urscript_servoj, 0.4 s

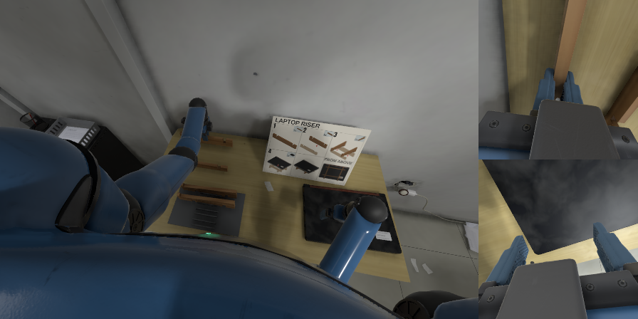R joints 17 -12 129 0 -110 -17, 352 -301 881, 10 -4 -99, 0 -100 4, 94. L joints 16 38 48 0 -87 -99, 626 373 816, 0 0 -100, -99 -12 0, 14. Torso joints 693. Base. Camera 95 20 1603, 49 15 -86, 29 -96 0
servoj([0.3010, -0.2113, 2.2440, -0.0039, -1.9251, -0.3000]) # right
rq_move(0) # right
servoj([0.2817, 0.6664, 0.8449, 0.0017, -1.5106, -1.7357]) # left
rq_move(216) # left
set_torso([0.693])
set_base([0.000, 0.000, 0.0000])

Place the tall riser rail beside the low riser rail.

servoj([0.2794, 0.6693, 0.8146, 0.0017, -1.4831, -1.7333]) # left
rq_move(255) # left
